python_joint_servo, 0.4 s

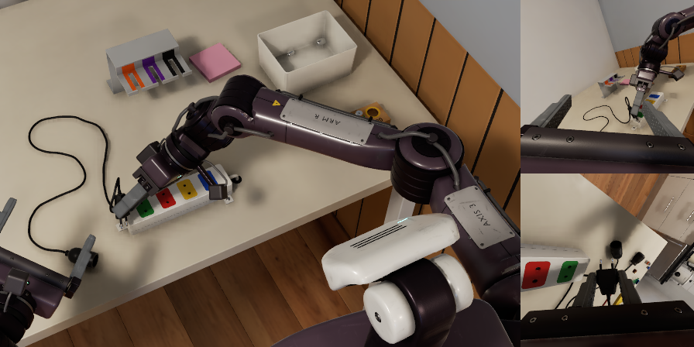R joints 88 -2 -91 53 -49 29 -66, 563 220 81, -8 74 -67, -62 49 61, 34. L joints -27 35 55 133 -53 11 -142, 457 335 222, 87 -48 -7, -46 -78 -42, 110. Torso joints 622. Camera -238 243 1203, 57 -18 -80, -28 -96 2
right.servo_j([1.537, -0.033, -1.590, 0.921, -0.851, 0.502, -1.155])
right.gripper.move(0.034)
left.servo_j([-0.470, 0.605, 0.955, 2.320, -0.920, 0.198, -2.485])
left.gripper.move(0.110)
torso.move(0.622)

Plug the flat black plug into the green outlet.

right.servo_j([1.599, -0.027, -1.809, 0.845, -0.626, 0.764, -1.713])
right.gripper.move(0.001)
left.servo_j([-0.471, 0.604, 0.956, 2.320, -0.920, 0.199, -2.485])
